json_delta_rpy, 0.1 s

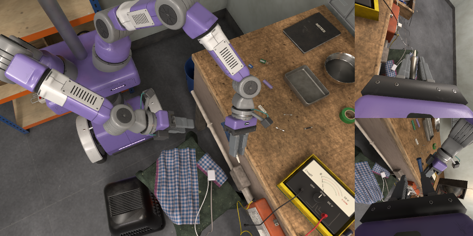R 480 254 194, 17 78 -60, 21 56 80, 36. L 603 384 121, 64 -35 -69, -4 -90 43, 22. Camera 753 146 943, -38 12 -92, 39 92 -4

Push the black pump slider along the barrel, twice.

{"right": {"position": {"x": 0.0, "y": -0.3, "z": 0.6}}, "left": {"position": {"x": 3.9, "y": 22.1, "z": -5.7}, "rotation": {"roll": 3.2, "pitch": -0.8, "yaw": 0.3}, "grip": 0.00}}
